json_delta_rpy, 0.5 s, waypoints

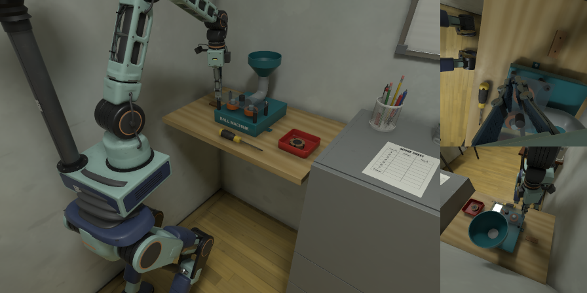R 498 -52 941, -1 -1 -100, 94 34 -1, 8. Base. Camera -446 -622 1425, 70 43 -57, 50 -86 -2

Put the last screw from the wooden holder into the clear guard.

{"arm": {"position": {"x": 0.0, "y": 0.0, "z": -4.7}, "rotation": {"roll": 0.2, "pitch": 0.1, "yaw": 0.0}, "grip": 0.05}}
